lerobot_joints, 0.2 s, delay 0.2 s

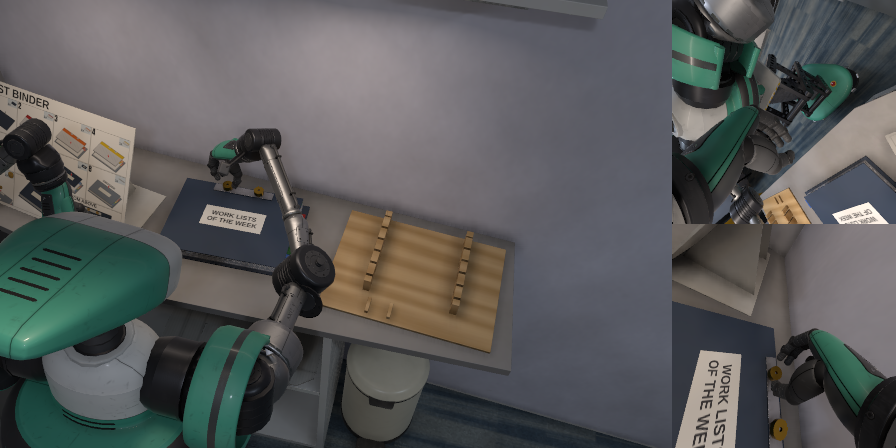R joints 82 8 -56 53 78 -69 -31, 648 41 935, 2 5 -100, 41 91 5, 33, tips 15 23 124, 24 70 125, 6 71 125, -10 40 66, -22 39 59. L joints 75 59 -27 130 132 -112 -109, 300 167 1099, 38 -43 -82, 91 2 41, 12, tips 15 -33 124, 21 -60 125, 4 -60 125, -12 -61 122, -27 -63 109. Torso joints 218. Base. Camera -311 -416 2050, 62 12 -77, 24 -97 5
{"right_j1.pos": 82.2, "right_j2.pos": 8.5, "right_j3.pos": -56.4, "right_j4.pos": 53.5, "right_j5.pos": 77.6, "right_j6.pos": -68.5, "right_j7.pos": -31.1, "right_grip.pos": 34, "right_thumb_x.pos": 14.5, "right_thumb_y.pos": 22.6, "right_thumb_z.pos": 124.0, "right_index_x.pos": 23.9, "right_index_y.pos": 70.3, "right_index_z.pos": 125.1, "right_middle_x.pos": 6.4, "right_middle_y.pos": 70.8, "right_middle_z.pos": 125.5, "right_ring_x.pos": -10.2, "right_ring_y.pos": 40.1, "right_ring_z.pos": 65.8, "right_little_x.pos": -21.6, "right_little_y.pos": 39.3, "right_little_z.pos": 59.2, "left_j1.pos": 74.6, "left_j2.pos": 58.7, "left_j3.pos": -26.7, "left_j4.pos": 130.1, "left_j5.pos": 131.6, "left_j6.pos": -112.1, "left_j7.pos": -109.5, "left_grip.pos": 12, "left_thumb_x.pos": 14.9, "left_thumb_y.pos": -33.4, "left_thumb_z.pos": 124.2, "left_index_x.pos": 21.3, "left_index_y.pos": -60.3, "left_index_z.pos": 124.9, "left_middle_x.pos": 3.6, "left_middle_y.pos": -60.1, "left_middle_z.pos": 124.9, "left_ring_x.pos": -12.1, "left_ring_y.pos": -61.3, "left_ring_z.pos": 121.9, "left_little_x.pos": -27.0, "left_little_y.pos": -62.5, "left_little_z.pos": 109.1, "t1.pos": 218.0, "forward.pos": 0.0, "left.pos": 0.0, "turn_left.pos": 0.0}

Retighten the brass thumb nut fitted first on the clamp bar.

{"right_j1.pos": 80.9, "right_j2.pos": 8.0, "right_j3.pos": -56.6, "right_j4.pos": 52.7, "right_j5.pos": 77.4, "right_j6.pos": -67.4, "right_j7.pos": -32.6, "right_grip.pos": 34, "right_thumb_x.pos": 14.7, "right_thumb_y.pos": 22.5, "right_thumb_z.pos": 124.0, "right_index_x.pos": 23.9, "right_index_y.pos": 70.3, "right_index_z.pos": 125.1, "right_middle_x.pos": 6.4, "right_middle_y.pos": 70.5, "right_middle_z.pos": 125.4, "right_ring_x.pos": -10.3, "right_ring_y.pos": 40.3, "right_ring_z.pos": 65.0, "right_little_x.pos": -21.3, "right_little_y.pos": 39.2, "right_little_z.pos": 59.2, "left_j1.pos": 74.6, "left_j2.pos": 58.6, "left_j3.pos": -26.8, "left_j4.pos": 130.1, "left_j5.pos": 131.6, "left_j6.pos": -112.1, "left_j7.pos": -109.4, "left_grip.pos": 12, "left_thumb_x.pos": 14.5, "left_thumb_y.pos": -33.4, "left_thumb_z.pos": 123.9, "left_index_x.pos": 21.3, "left_index_y.pos": -60.7, "left_index_z.pos": 125.7, "left_middle_x.pos": 3.6, "left_middle_y.pos": -60.0, "left_middle_z.pos": 124.8, "left_ring_x.pos": -11.8, "left_ring_y.pos": -61.8, "left_ring_z.pos": 121.7, "left_little_x.pos": -27.1, "left_little_y.pos": -62.5, "left_little_z.pos": 109.1, "t1.pos": 218.0, "forward.pos": 0.0, "left.pos": 0.0, "turn_left.pos": 0.0}
